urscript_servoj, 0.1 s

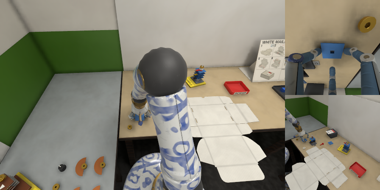R joints -17 22 -12 129 -3 14 -39, 475 28 23, 28 -5 -96, 64 76 14, 66, tips 0 -41 147, 36 20 147, -35 20 146. Torso joints 486. Base. Head -15 47. Camera 17 131 690, 66 -17 -73, -26 -97 0
servoj([-0.3014, 0.3777, -0.2037, 2.2554, -0.0519, 0.2390, -0.6845])
rq_move(137)
set_thumb([0.000, -0.041, 0.147])
set_index([0.036, 0.020, 0.147])
set_middle([-0.035, 0.020, 0.146])
set_torso([0.486])
set_base([0.000, 0.000, 0.0000])
set_head([-0.2584, 0.8218])

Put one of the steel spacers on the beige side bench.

servoj([-0.3083, 0.3387, -0.2105, 2.2488, -0.0594, 0.2842, -0.6816])
rq_move(169)
set_thumb([0.000, -0.030, 0.147])
set_index([0.027, 0.015, 0.147])
set_middle([-0.026, 0.015, 0.146])
